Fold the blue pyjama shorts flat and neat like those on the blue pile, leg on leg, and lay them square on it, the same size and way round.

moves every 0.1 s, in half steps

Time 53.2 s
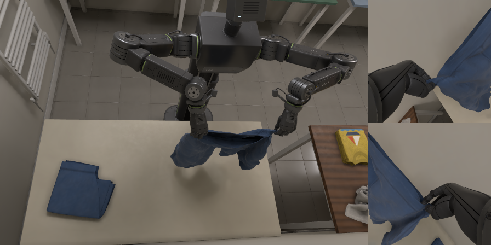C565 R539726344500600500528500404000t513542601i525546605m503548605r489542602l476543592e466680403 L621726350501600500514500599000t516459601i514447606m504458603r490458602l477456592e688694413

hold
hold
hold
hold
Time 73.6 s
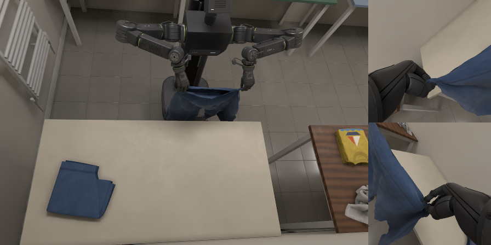C565 R532793435500600500545500411000t513542601i525546605m503548605r489542602l476543592e453751489 L617793442499600500478500598000t516459601i514447606m504458603r490458602l477456592e681747499

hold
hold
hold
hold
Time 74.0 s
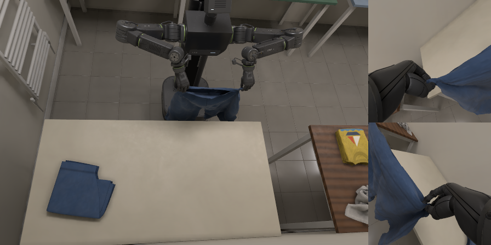C565 R532793435500600500545500411000t513542601i525546605m503548605r489542602l476543592e453751489 L617793442499600500478500598000t516459601i514447606m504458603r490458602l477456592e681747499

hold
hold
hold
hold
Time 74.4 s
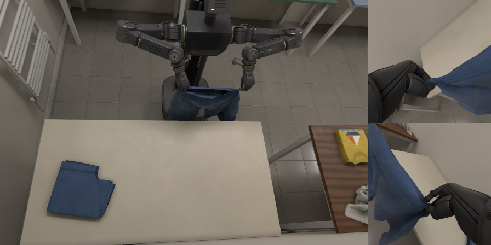C565 R532793435500600500545500411000t513542601i525546605m503548605r489542602l476543592e453751489 L617793442499600500478500598000t516459601i514447606m504458603r490458602l477456592e681747499

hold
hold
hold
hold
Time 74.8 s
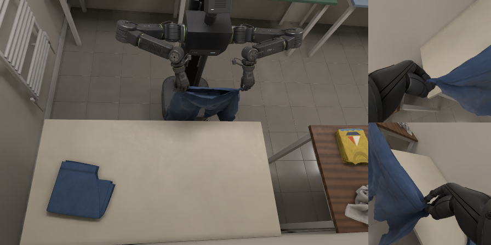C565 R532793435500600500545500411000t513542601i525546605m503548605r489542602l476543592e453751489 L617793442499600500478500598000t516459601i514447606m504458603r490458602l477456592e681747499

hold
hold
R500510502 L502510501
R502522501 L504522501e500500502
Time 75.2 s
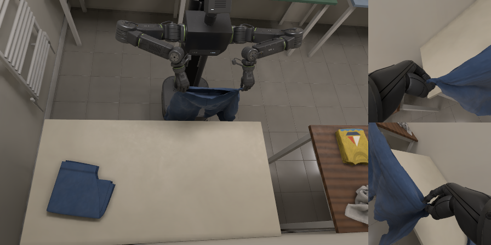C565 R532793435500600500545500411000t513542601i525546605m503548605r489542602l476543592e453751489 L617793442500600500478500598000t516459601i514447606m504458603r490458602l477456592e681747499

R502534500 L504534499500502500500e499496504
R502540500500502500500 L506538499e497490505
R501542498 L504542499e497490503
R501546498 L505544497500502500500e497498497
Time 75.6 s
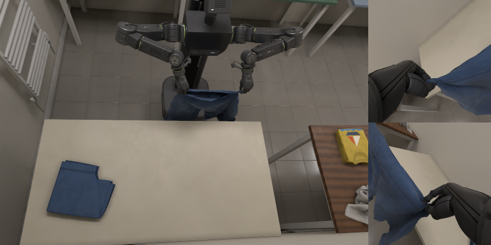C565 R533799435500600500544500410000t513542601i525546605m503548605r489542602l476543592e453753487 L617799441499600500479500598000t516459601i514447606m504458603r490458602l477456592e680746499

R503548495 L505548497500504500500e500508492
R503550495500502500500 L507550494
R502552493 L506552492
R502554493500502500500 L506554490500504500500
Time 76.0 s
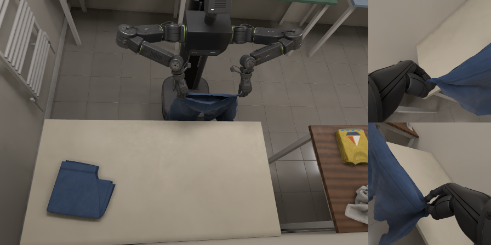C565 R533809434500600500543500410000t513542601i525546605m503548605r489542602l476543592e453755485 L618809440499600500481500598000t516459601i514447606m504458603r490458602l477456592e680748498

R502554491500502500500 L503554489
R502556489 L505554488500504498500
R503556487500502500500 L505554486
R502554483 L504554485500504500500
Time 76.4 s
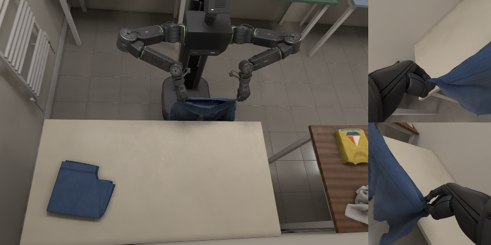C565 R534818431500600500542500409000t513542601i525546605m503548605r489542602l476543592e454758481 L619818438500600500483500599000t516459601i514447606m504458603r490458602l477456592e681752494

R502554483500502500500e510528473 L504554483500504500500
R502554481e510530473 L505554480
R501552479500504500500 L505552478498504500500
R500550475 L504550474498504500500e501538477
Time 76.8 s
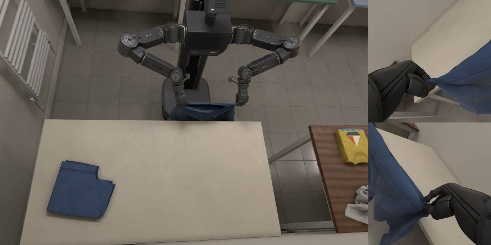C565 R534826428500600500542500409000t513542601i525546605m503548605r489542602l476543592e456762477 L619825434500600500485500599000t516459601i514447606m504458603r490458602l477456592e680756490

R500550467 L502550467e500546473
R498550457498502500500 L502550458500504498500e492546467
R495548448498504500500 L499548447e484542461
R493546438 L497546439e479538458
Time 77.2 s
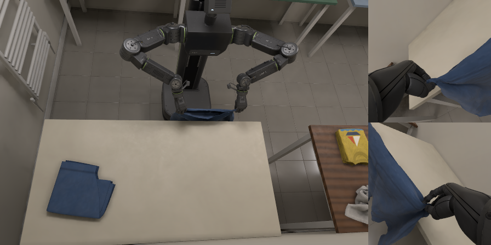C565 R534835421500600500540500408000t513542601i525546605m503548605r489542602l476543592e459766472 L619835427500600500487500599000t516459601i514447606m504458603r490458602l477456592e679762485

R492542432500504500500 L494542432498502500500e473532455
R489538429 L491538430498504500500e469524456
R487530429500504500500 L489530429e465516457
R485522432 L487522431
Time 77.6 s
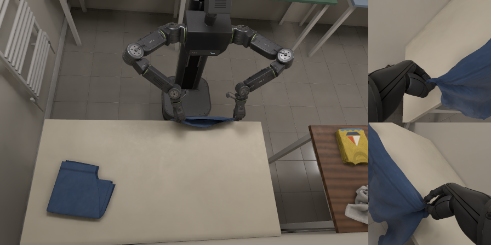C565 R533840410500600501539501408000t513542601i525546605m503548605r489542602l476543592e463768467 L618841417500600500489500599000t516459601i514447606m504458603r490458602l477456592e674767478

R482516434498504500500 L486514433498502500500
R481512437e521516478 L484512436
R481508437498504500500e516524482 L483508438498502500500
R481508437 L483508438
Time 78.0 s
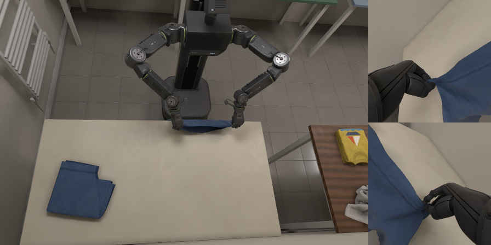C565 R530843398500600501537500407000t513542601i525546605m503548605r489542602l476543592e466770464 L615843404500600500490500599000t516459601i514447606m504458603r490458602l477456592e668768472

R479508439 L483506438
R479506439498502500500 L483506440498502500500
R480506441 L482506443e458510469
R480504443498504500500 L482504443e456510470
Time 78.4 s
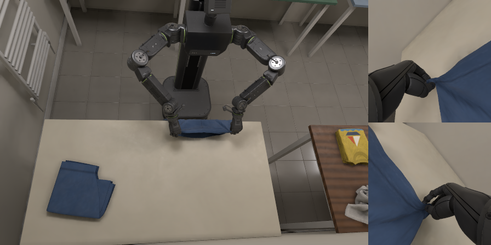C565 R527845388500600501536501407000t513542601i525546605m503548605r489542602l476543592e469772461 L612844395500600500491500600000t516459601i514447606m504458603r490458602l477456592e662770467

R480502445 L482504445500502500500e454510470
R479502447 L481504447
R479502449498502500500 L481502449
R480502451498502500500 L482500451
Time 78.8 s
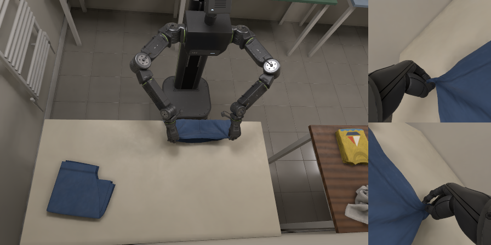C565 R524845380500600500535500406000t513542601i525546605m503548605r489542602l476543592e473774458 L609845386500600501492499600000t516459601i514447606m504458603r490458602l477456592e655772462

R480502453 L483500455
R481500455 L483502457498502499500
R480498460500502500500 L484500461
R483498463 L485500463
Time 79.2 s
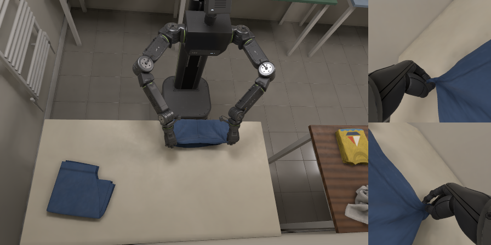C565 R521846372500600501534500406000t513542601i525546605m503548605r489542602l476543592e476777456 L606846378500600500492500600000t516459601i514447606m504458603r490458602l477456592e648775459

R482498467 L486498466
R485498471498502500500 L487500470
R489498480 L491500482
L496498491
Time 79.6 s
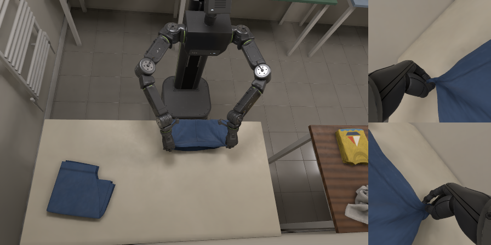C565 R518846367500600500533500406000t513542601i525546605m503548605r489542602l476543592e479779454 L604846374500600500493500600000t516459601i514447606m504458603r490458602l477456592e643777457

hold
hold
hold
hold
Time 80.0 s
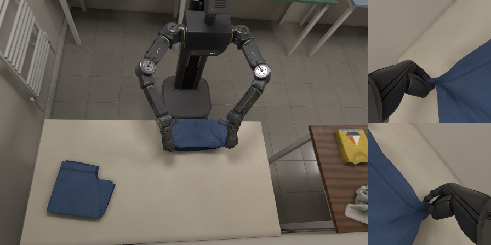C565 R518846367500600500533500406000t513542601i525546605m503548605r489542602l476543592e480779454 L604845373500600500493500600000t516459601i514447606m504458603r490458602l477456592e643777457

hold
hold
hold
hold
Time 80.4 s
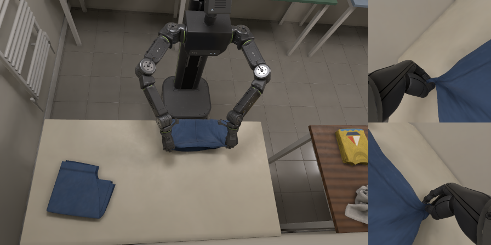C565 R518846367500600500533500406000t513542601i525546605m503548605r489542602l476543592e480779454 L604845373500600500493500600000t516459601i514447606m504458603r490458602l477456592e643777457

hold
hold
hold
hold
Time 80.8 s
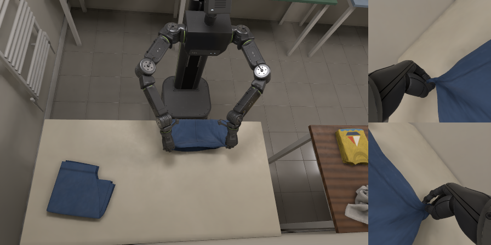C565 R518846367500600500533500406000t513542601i525546605m503548605r489542602l476543592e480779454 L604845373500600500493500600000t516459601i514447606m504458603r490458602l477456592e643777457

hold
hold
hold
R500486492500504500500 L502488491
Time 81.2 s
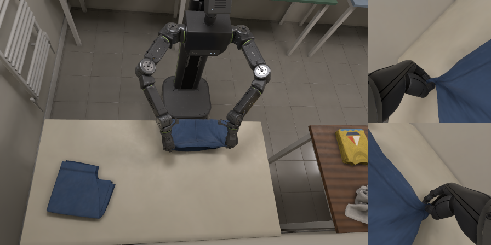C565 R518846367500600500533500406000t513542601i525546605m503548605r489542602l476543592e480779454 L604845373500600500493500600000t516459601i514447606m504458603r490458602l477456592e643777457

R501474479500506500500 L503476479
R501462469500508500500 L503466468
R500462467500508502500 L502464467
R501472477 L501472477
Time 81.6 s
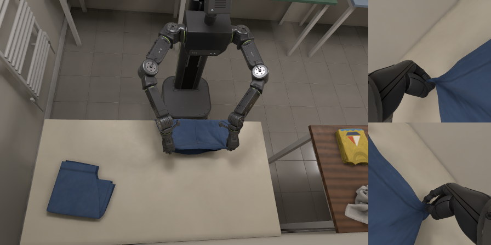C565 R518841362500600501529501404000t513542601i525546605m503548605r489542602l476543592e483779452 L604841368500600500493500600000t516459601i514447606m504458603r490458602l477456592e639778456

R499484488
R500492498498502500500
L502496501
hold
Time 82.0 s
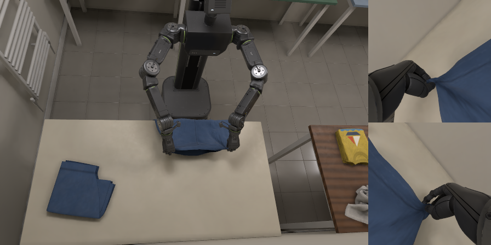C565 R518839361500600500528500404000t513542601i525546605m503548605r489542602l476543592e485779451 L604839367500600500493500600000t516459601i514447606m504458603r490458602l477456592e638778455

hold
hold
hold
hold
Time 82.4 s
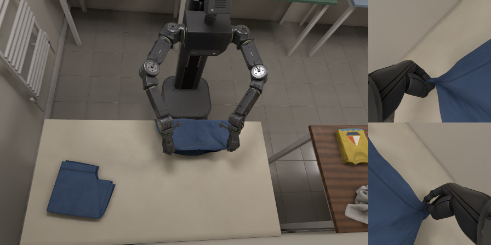C565 R518839361500600500528500404000t513542601i525546605m503548605r489542602l476543592e485779451 L604839367500600500493500600000t516459601i514447606m504458603r490458602l477456592e638778455

hold
B504500500
B511499500
R500500502 B519498500
